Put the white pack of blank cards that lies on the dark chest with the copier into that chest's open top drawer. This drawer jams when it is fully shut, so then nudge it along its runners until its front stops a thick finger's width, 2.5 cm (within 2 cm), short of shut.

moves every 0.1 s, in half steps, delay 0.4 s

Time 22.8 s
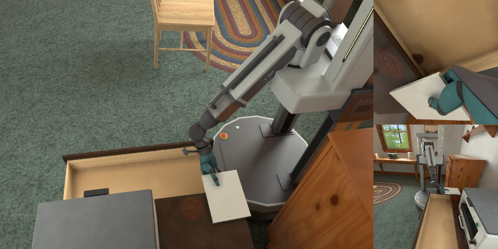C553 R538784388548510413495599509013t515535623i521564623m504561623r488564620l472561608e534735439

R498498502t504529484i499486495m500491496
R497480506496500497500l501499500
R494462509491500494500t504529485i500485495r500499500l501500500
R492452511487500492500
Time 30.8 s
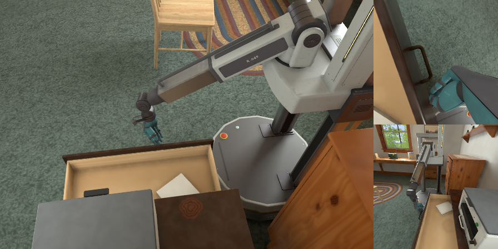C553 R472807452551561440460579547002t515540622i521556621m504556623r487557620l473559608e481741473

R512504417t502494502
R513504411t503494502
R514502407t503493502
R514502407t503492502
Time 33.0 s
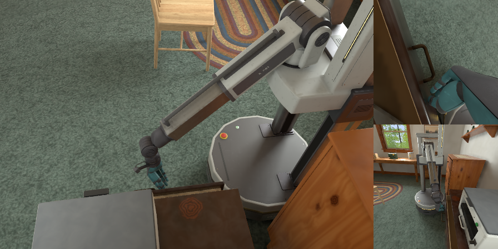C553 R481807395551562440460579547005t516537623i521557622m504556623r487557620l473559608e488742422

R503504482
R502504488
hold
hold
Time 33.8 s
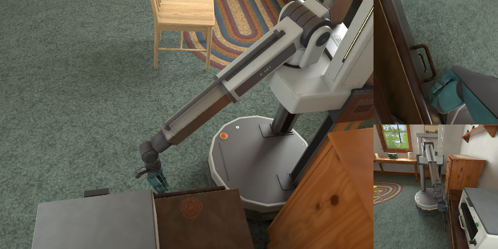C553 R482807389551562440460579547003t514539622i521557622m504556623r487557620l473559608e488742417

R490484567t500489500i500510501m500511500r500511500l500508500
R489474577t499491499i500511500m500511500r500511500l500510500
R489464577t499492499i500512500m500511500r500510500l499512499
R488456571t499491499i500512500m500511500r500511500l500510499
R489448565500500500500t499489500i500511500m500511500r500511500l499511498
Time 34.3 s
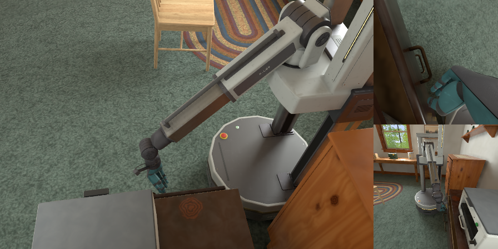C553 R481806393551562440460579547016t516531623i521561623m504562623r487562620l473562608e488741422

R489446561t500488500i500511500m500511500r500512500l500508498
R493454552t500488500i500510500m500511500r500512500l499512497
R493466537t500489500i500511499m500511500r500512500l500508498
R497482520t500489500i500511498m500512500r500511500l500511496
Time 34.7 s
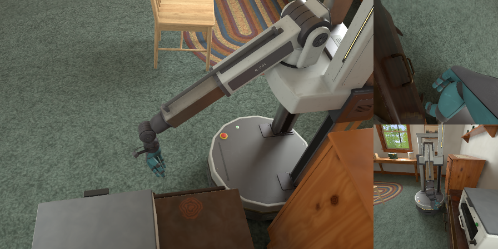C553 R479798409551561440460579547040t515520622i521575623m504575623r487575620l473576607e487734435

Rt500489500i500511498m500512500r500508500l500510496
R498502502t500488500i500511497m500512500r500510500l499510495
Rt500490500m500509500l499507496
Rt500494500l499505497
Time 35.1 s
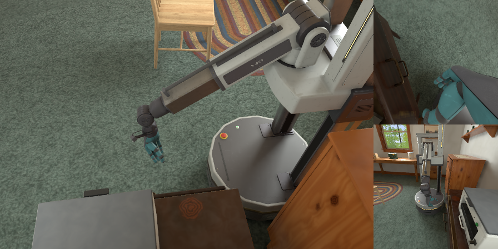C553 R477787420551562440460579547068t515506622i521589623m504589623r487590620l472588605e487724445

Rr500503500
Ri500501500r500503500
hold
hold
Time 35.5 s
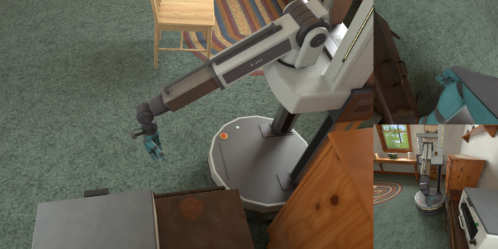C553 R477787421551562440460579547093t515492622i521602620m504603623r487602620l472599600e486723446

hold
hold
hold
hold
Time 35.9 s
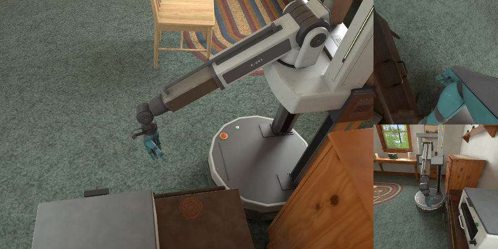C553 R477787421551562440460579547093t515490622i521603619m504605623r487606620l471602598e486723446

hold
hold
hold
hold
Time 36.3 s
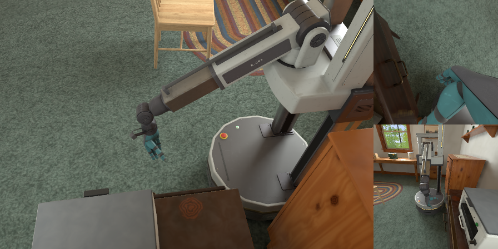C553 R477787421551562440460579547093t515490622i521603619m504605623r487606619l471602598e486723446

hold
hold
hold
hold
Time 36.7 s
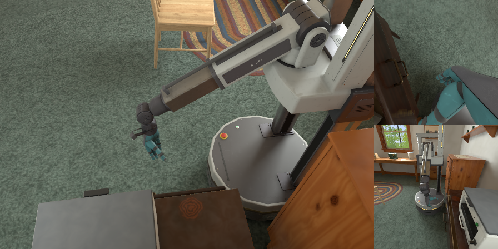C553 R477787421551562440460579547093t515490622i521603619m504605623r487606619l471602598e486723446

done
